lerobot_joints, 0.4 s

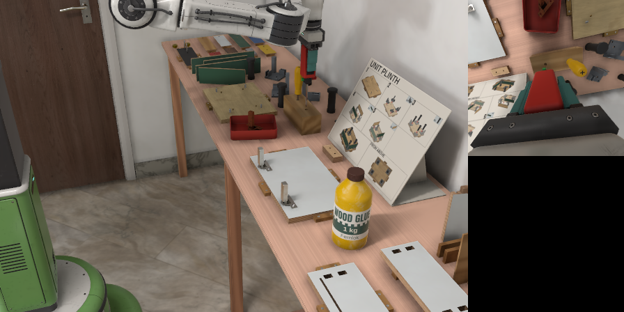R joints 15 77 -90 86 77 -89 72, 892 222 218, 0 1 -100, 2 100 1, 46. Torso joints 553. Camera 204 -1327 864, 23 83 -51, 96 -28 -3
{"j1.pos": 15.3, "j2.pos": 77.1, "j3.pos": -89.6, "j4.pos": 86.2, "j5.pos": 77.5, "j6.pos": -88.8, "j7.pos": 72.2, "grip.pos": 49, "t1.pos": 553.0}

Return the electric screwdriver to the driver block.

{"j1.pos": 14.7, "j2.pos": 74.7, "j3.pos": -91.6, "j4.pos": 84.4, "j5.pos": 74.9, "j6.pos": -86.4, "j7.pos": 71.9, "grip.pos": 39, "t1.pos": 553.2}
